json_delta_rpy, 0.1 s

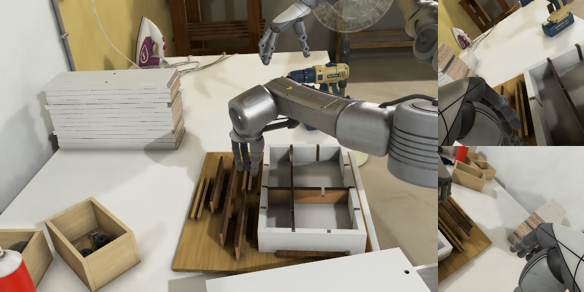R 463 -370 269, 0 0 -100, 100 0 0, 104, tips 9 -10 133, 25 112 135, 7 113 135, -11 113 131. L 635 -73 111, -1 1 -100, -2 100 1, 9, tips 16 -38 134, 25 -63 135, 6 -64 135, -11 -64 131. Base. Camera 789 760 676, -8 -86 -51, -99 15 -9

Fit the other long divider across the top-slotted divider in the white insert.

{"left": {"position": {"x": 7.5, "y": -2.2, "z": 0.1}, "rotation": {"roll": -0.6, "pitch": 0.0, "yaw": 8.5}}}
